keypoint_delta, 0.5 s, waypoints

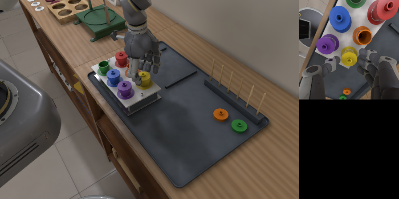R -58 579 676, 1 100 1, 43 -1 90, 53, tips 0 -39 176, 30 37 178, 0 37 178, -30 37 178. Camera 690, -4 73 68, 100 6 0

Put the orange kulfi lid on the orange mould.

R581495462510501491487501509t500497500i500502500m500502500r500502500
